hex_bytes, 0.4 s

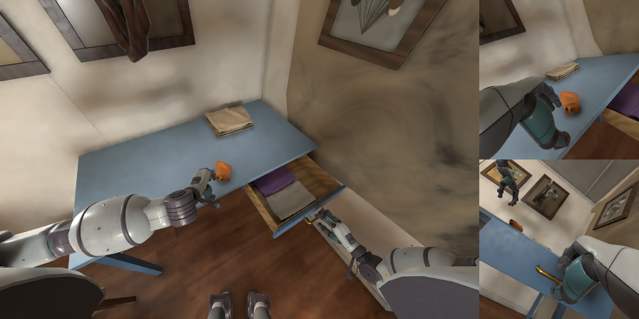R 408 820 283, -37 61 70, -28 -79 54, 37, tips 22 30 153, 30 87 155, 6 88 154. L -122 623 363, 18 95 26, 11 24 -96, 62, tips 21 -17 153, 30 -99 154, 6 -99 154. Base. Head 0 50. Camera 1545, 0 77 64, 100 0 0

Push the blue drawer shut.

80F8079307FD8007F0BF68028367F97FF7CD7FB8007E27FE80080080080080080078D800800800800800800800800800800800800800800
